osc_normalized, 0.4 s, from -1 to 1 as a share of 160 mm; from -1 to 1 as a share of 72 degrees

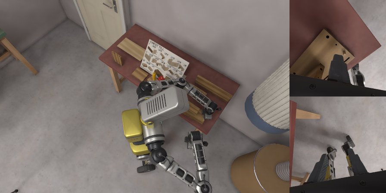R 300 -149 211, 0 0 -100, -33 -94 0, 45. L 523 65 70, 0 0 -100, -26 -96 0, 0. Base. Camera -38 -377 1580, 6 43 -90, 98 -18 -2

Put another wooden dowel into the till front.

[0.000, 0.000, 0.000, 0.000, 0.000, 0.000, 0.18, 0.070, 0.595, 0.067, 0.001, 0.000, 0.067, 0.67, 0.000, 0.000, 0.000]
